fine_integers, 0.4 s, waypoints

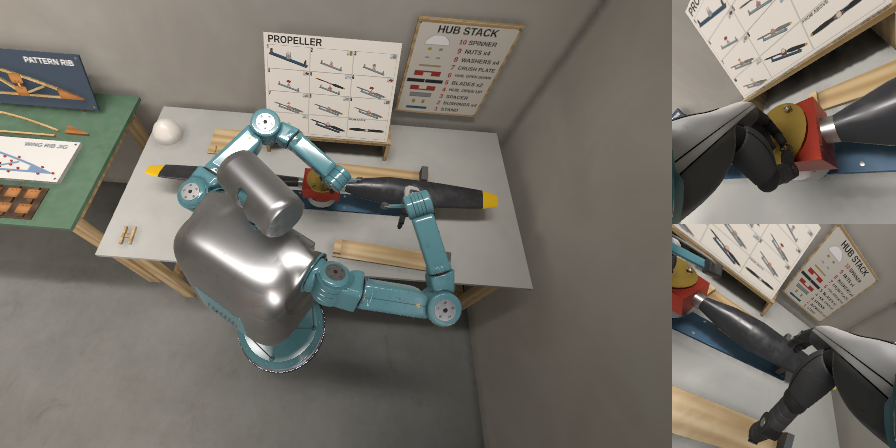R 451 -289 294, 0 0 -100, 97 26 0, 96, tips 15 -22 118, 21 115 118, 4 117 120. L 451 17 170, 0 0 -100, -54 -84 0, 3, tips 17 -33 106, 18 -58 108, 7 -44 74. Base. Camera -155 -367 1199, 42 23 -88, 55 -83 4
45052,-28892,29372,-19108,-24924,-48,9600,1482,-2240,11788,2103,11548,11842,405,11667,11963,45109,1742,16971,30162,-8755,12,312,1718,-3287,10648,1824,-5843,10801,663,-4355,7357,0,0,0

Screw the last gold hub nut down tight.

45062,-28863,29346,-19143,-24964,-97,9600,1486,-2258,11779,2108,11544,11846,409,11709,11870,45109,1742,16971,28410,-13328,-114,0,1879,-4232,10230,2044,-4999,10393,668,-4364,6846,-19,1,3
